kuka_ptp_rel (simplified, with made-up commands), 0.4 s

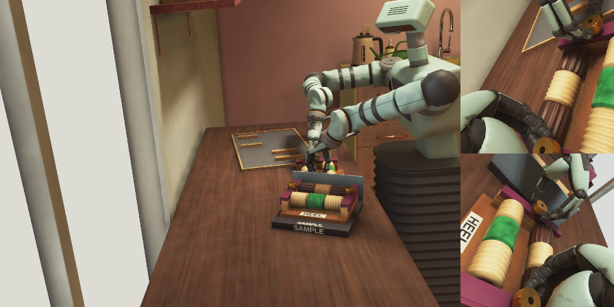R joints 91 29 -72 103 84 -69 51, 432 117 70, 0 -1 -100, 42 91 -1, 19, tips 12 23 104, 20 56 105, 5 54 104. L joints 101 100 -106 128 92 -36 27, 442 284 70, -1 0 -100, -82 57 1, 19, tips 13 -22 104, 21 -53 105, 6 -54 105. Torso joints 211. Base. Camera 609 1730 625, 7 -95 -31, -100 -5 -8

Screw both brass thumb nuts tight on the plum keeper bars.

R: PTP_REL {A1 8.56, A2 -6.38, A3 -7.30, A4 1.89, A5 -2.25, A6 -24.79, A7 59.87}
R: GRIP(4.3)
R: SET_thumb({thumb_x 0.6, thumb_y -1.2, thumb_z 0.2})
L: PTP_REL {A1 -7.53, A2 -6.62, A3 8.86, A4 -16.17, A5 52.26, A6 -18.91, A7 -69.34}
L: GRIP(4.2)
L: SET_thumb({thumb_x -0.5, thumb_y 2.4, thumb_z 0.9})
